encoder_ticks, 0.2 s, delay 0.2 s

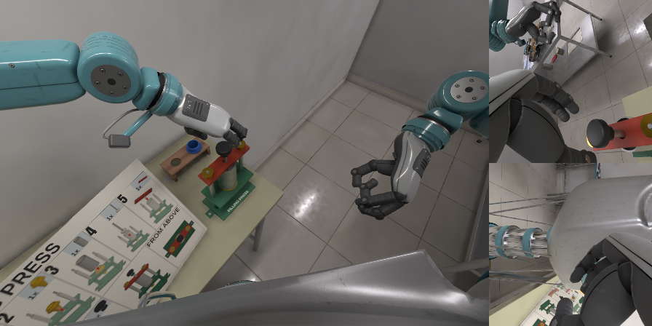R joints 13 81 -19 123 133 -84 -143, 255 -250 253, 19 63 -75, -94 34 5, 13, tips 17 27 106, 17 67 108, 6 43 74. L joints 100 32 -99 112 97 -40 -42, 414 -12 286, 37 -15 -92, 36 93 0, 50, tips 14 -14 124, 24 -79 125, 6 -80 125. Torso joints 399. Base. Camera 111 -13 625, 56 -10 -82, -18 -98 0
2192,2967,1831,3445,3556,1093,421,13,17,27,106,17,67,108,6,43,74,3185,2411,923,3323,3147,1594,1575,50,14,-14,124,24,-79,125,6,-80,125,399,0,0,2048

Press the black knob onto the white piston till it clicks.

2192,2967,1831,3444,3555,1092,420,14,16,27,106,17,67,108,6,43,74,3232,2546,971,3445,3211,1533,1564,50,15,-15,124,24,-79,125,6,-79,125,399,0,0,2048
